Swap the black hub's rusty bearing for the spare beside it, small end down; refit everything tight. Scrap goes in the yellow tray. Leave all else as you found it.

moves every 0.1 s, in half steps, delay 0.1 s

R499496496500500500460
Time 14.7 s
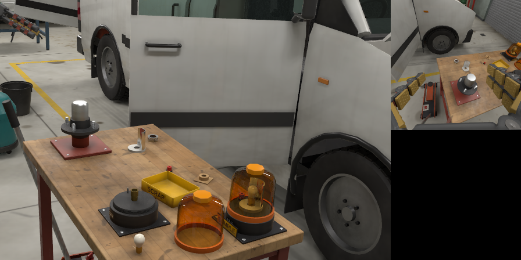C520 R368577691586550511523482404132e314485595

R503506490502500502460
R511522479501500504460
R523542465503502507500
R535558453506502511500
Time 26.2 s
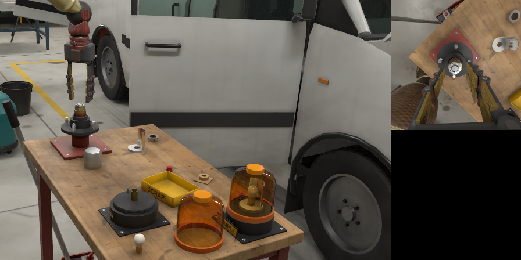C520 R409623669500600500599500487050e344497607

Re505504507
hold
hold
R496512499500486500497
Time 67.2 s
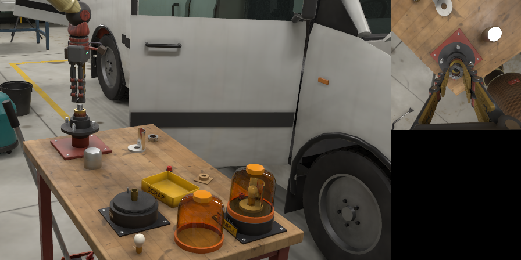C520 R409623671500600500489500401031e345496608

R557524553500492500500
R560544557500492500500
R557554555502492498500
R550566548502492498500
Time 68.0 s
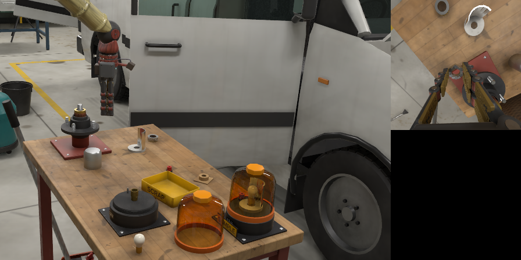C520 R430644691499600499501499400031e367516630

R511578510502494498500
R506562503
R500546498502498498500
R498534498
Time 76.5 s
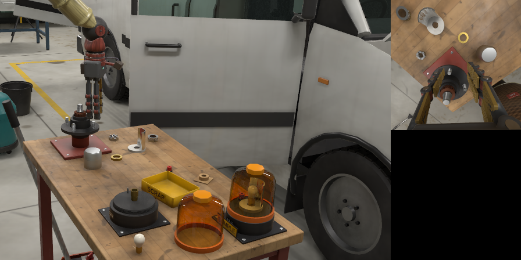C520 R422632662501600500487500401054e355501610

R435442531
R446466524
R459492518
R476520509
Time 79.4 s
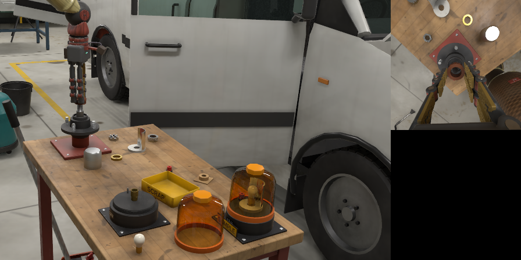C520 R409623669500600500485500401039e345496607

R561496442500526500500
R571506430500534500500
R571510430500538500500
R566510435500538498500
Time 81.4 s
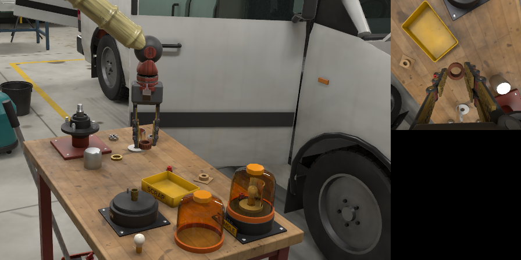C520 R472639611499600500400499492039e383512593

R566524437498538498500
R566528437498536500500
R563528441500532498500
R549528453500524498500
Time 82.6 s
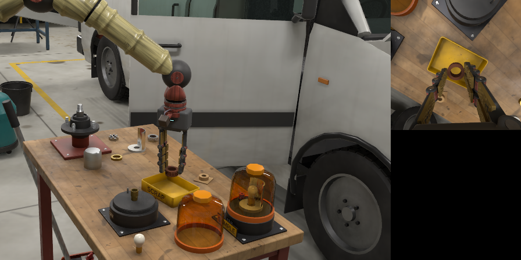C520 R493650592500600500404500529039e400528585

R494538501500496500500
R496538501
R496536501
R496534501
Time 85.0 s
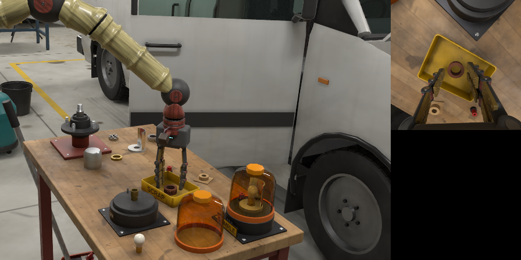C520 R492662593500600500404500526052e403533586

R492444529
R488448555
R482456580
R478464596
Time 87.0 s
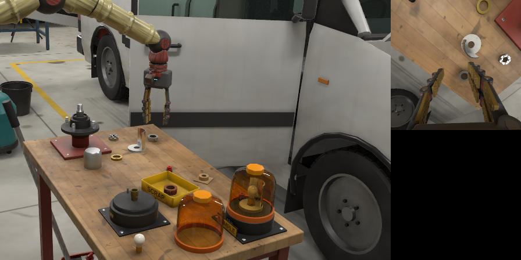C520 R473646687500600499404500526056e392537632

R489546545
R493540521
R495522503
hold
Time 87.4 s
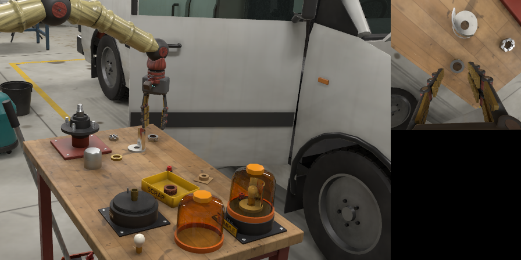C520 R471657699499600499404500526056e393546639

hold
R498496498
hold
R496506497
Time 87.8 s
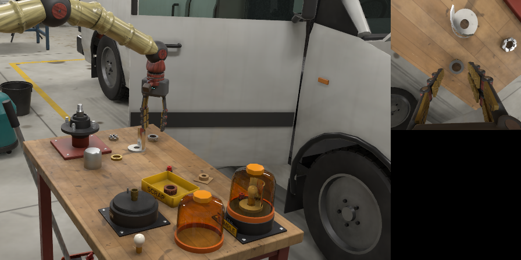C520 R471658699500600500404500526056e393546639

R494516497
R495526495
R496526497
R498524498
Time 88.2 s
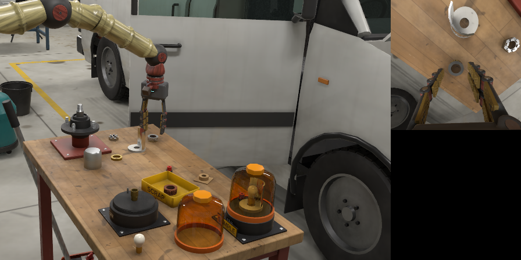C520 R470661699500600500404500526056e393548639

R498518498500502500472
R497510495
hold
hold
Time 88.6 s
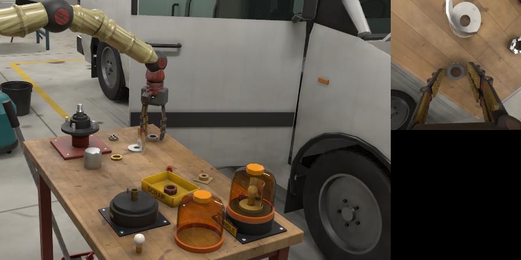C520 R470666699499600500404500527057e394551640

hold
hold
hold
hold
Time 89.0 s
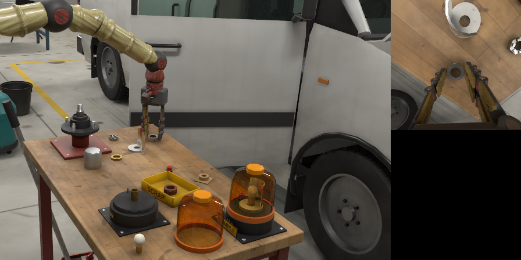C520 R470666698500600500404500527040e394550640

R498496498
hold
hold
hold
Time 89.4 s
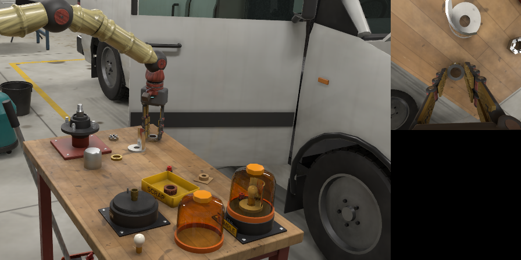C520 R470666699500600500404500527039e394551640

hold
R499496496
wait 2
R499496496
hold
R499494496
R498476498
R495456495
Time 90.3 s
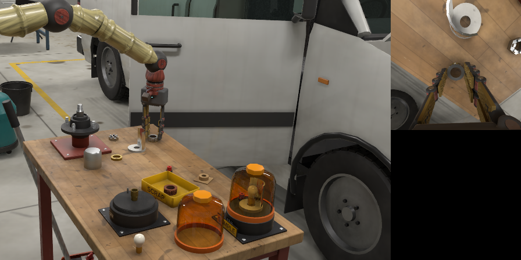C520 R470666698499600500404500527039e394550640

R477438489
R455434477
R436428470
R424426465
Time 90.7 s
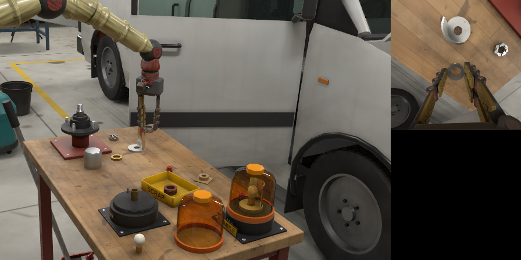C520 R464654696500600500404500527039e390540637

R417430459
R417434459
R415438459
R413438459
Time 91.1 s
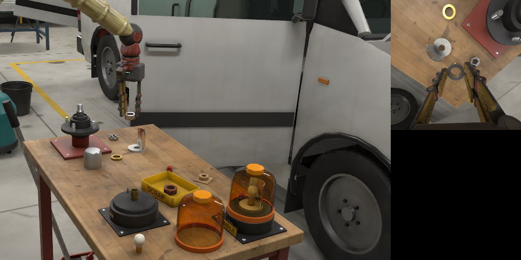C520 R447640688501600500404501527039e376521629

R411440457
R411442457
R409444456
R409448456
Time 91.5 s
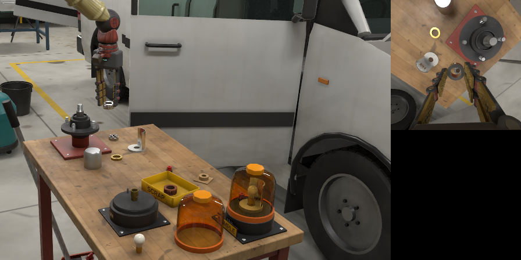C520 R429628679501600500404501527039e361507620

R413458459
R421468462
R440488471
R461504480
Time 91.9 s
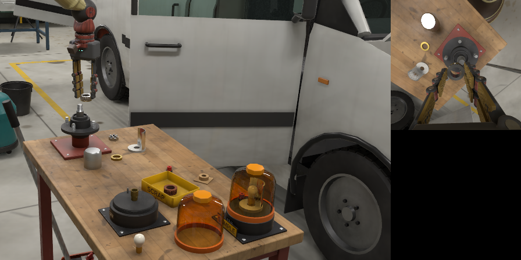C520 R411621671501600500404501527039e347497609

R481508489
hold
hold
hold
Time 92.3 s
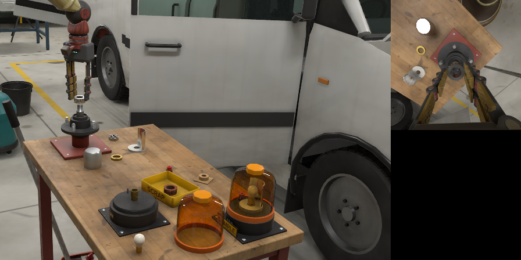C520 R408623670500600500404500527039e344496608

R496508497
R496520499502498498500
R496526499
R498522498
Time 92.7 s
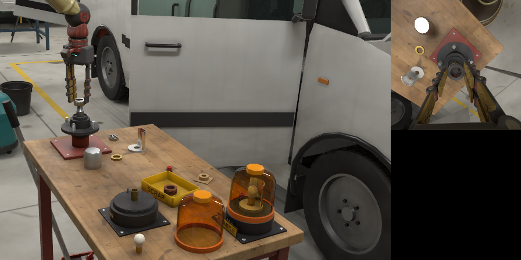C520 R407626670500600500404500527039e345497608

R498522498
R498522498
R498522498
R498522498
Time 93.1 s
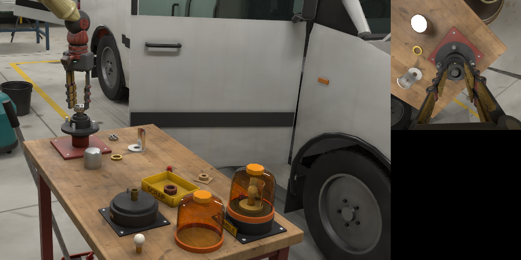C520 R408631670501600500404501527039e347498610

R496526499
R496520499500500502517
R496512499
hold
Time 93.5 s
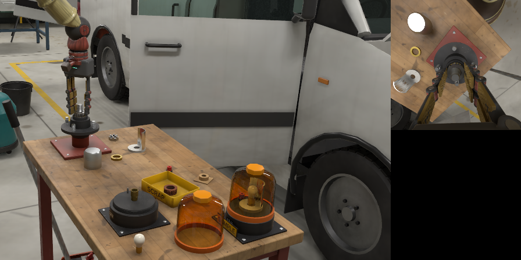C520 R408636670500600500404500527039e349500612

hold
hold
hold
hold
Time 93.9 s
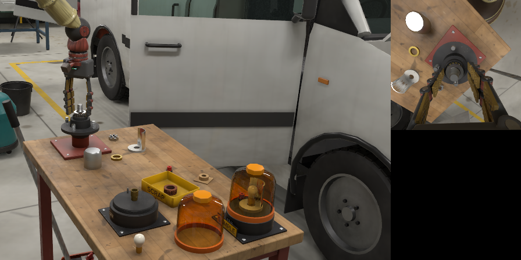C520 R407637670500600500404500526056e349501613

hold
hold
hold
R498480498
R498460498
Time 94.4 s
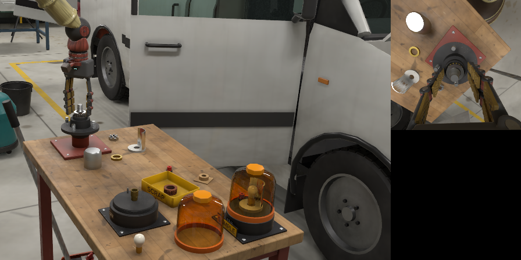C520 R407637670500600500404500527056e349500612

R498446498
R499444496
R509446493
R522454485500496500500
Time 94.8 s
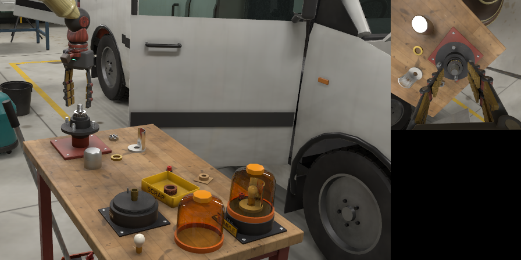C520 R407627670500600500404500526056e346497609

R545478472500494500500
R566502463500492500497
R577528457500490500500
R577542457500486498500
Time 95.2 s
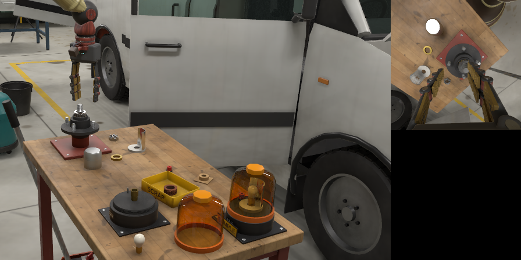C520 R416623665500600501403499523056e348497607

R571554458498486498500
R566562461498486498500
R560570464500486498500
R553578469501486496500
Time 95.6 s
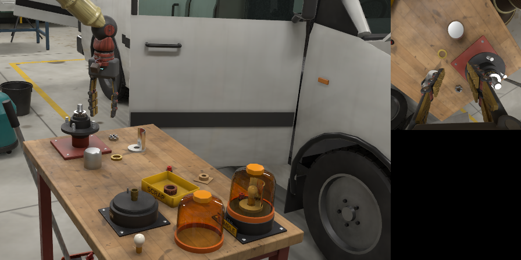C520 R432634657499600500401499513053e361503609

R540580476501488496500
R529578482500490498500
R516564488500492498500
R505548493
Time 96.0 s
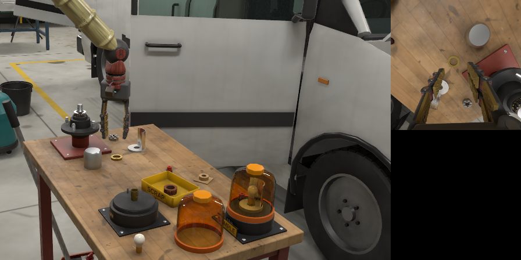C520 R442651652499600500400499504053e373513612

R501522496
R498504498
hold
hold
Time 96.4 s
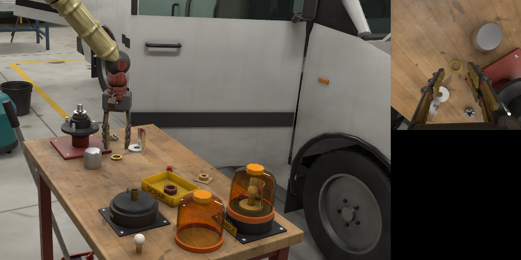C520 R443658651500600500400500502053e376516613

R498510498
R500524498500498500500
R498534498
R498532498
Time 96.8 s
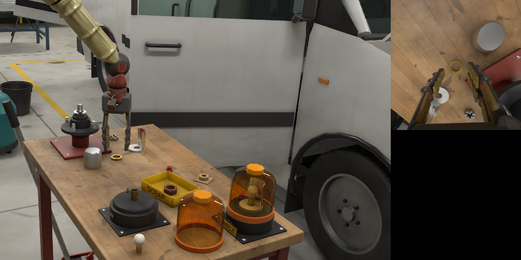C520 R443661651500600500400500502053e377517614

R496528497
R498518498
R499508496
R498500498
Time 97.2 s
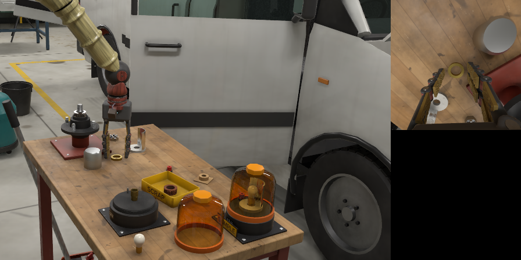C520 R443667651500600500400500501053e379521615

hold
R498496498500500500475
R500498498
hold
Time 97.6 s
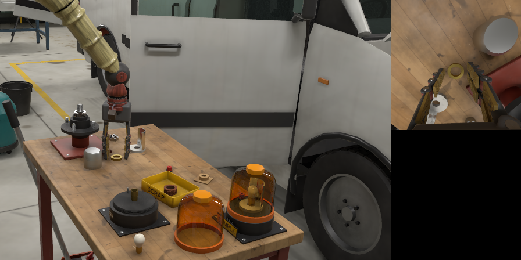C520 R443668651500600500400500501053e380521615

R498498498
hold
hold
hold
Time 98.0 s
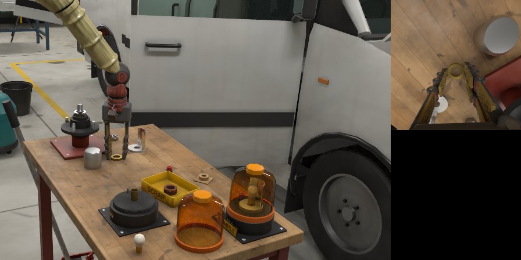C520 R443668651500600500400500501037e380521616

hold
hold
hold
R498478498
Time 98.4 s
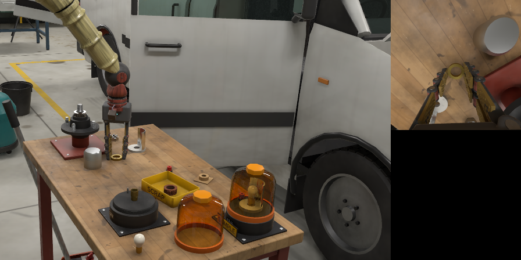C520 R443668651500600500400500501037e380521616

R498458498
R496436499
R490422501
R483410506
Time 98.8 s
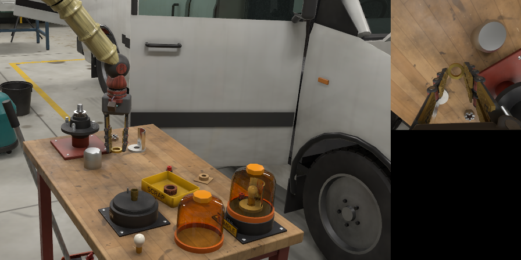C520 R443659652500600500400500501037e377517614

R474404510
R461408516
R450414521
R441422528
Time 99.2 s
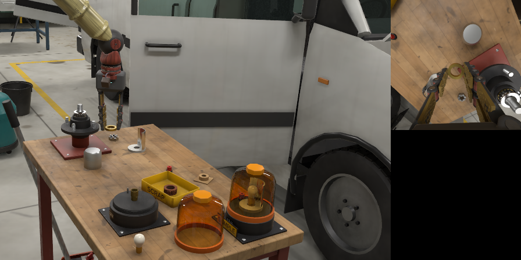C520 R436640655500600500400500501037e366507610

R435430531
R428440534
R424450537
R422464537
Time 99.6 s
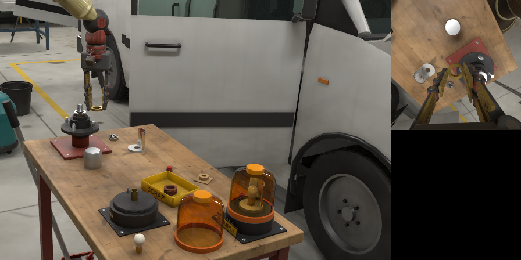C520 R422626662501600500400501501037e353499608

R428478534
R446496526
R463506517
R481508507
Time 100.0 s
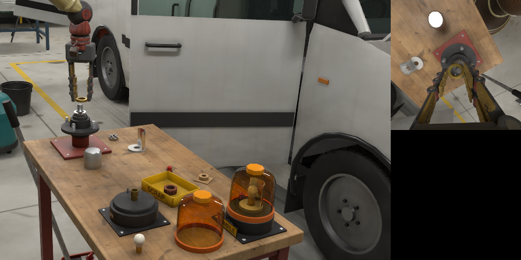C520 R409623669500600500400500501037e345496607

hold
hold
hold
R498510500
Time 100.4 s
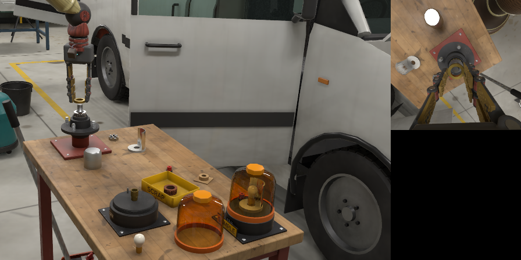C520 R408624670500600500400500501037e345496608

R498524500
R498530500
R500526500500502498500
R498524498
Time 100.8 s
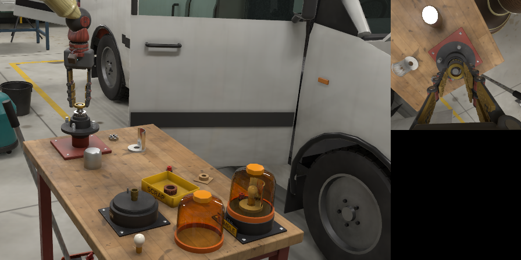C520 R408630670500600500400500501037e346498610

R499522496500500500517
R499512496
hold
R498500498
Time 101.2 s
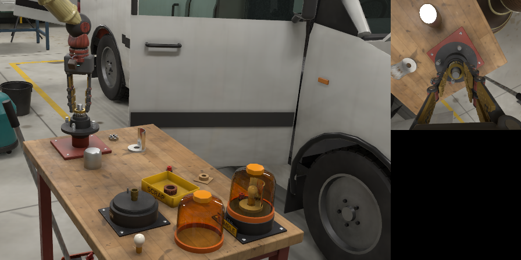C520 R408633670500600500400500502037e348500611

hold
R498496498
hold
hold
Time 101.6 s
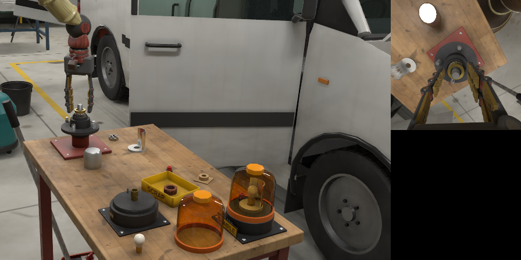C520 R408634670500600499400500502054e348500612

hold
hold
R498478498
R498460498
R500446500502496498500
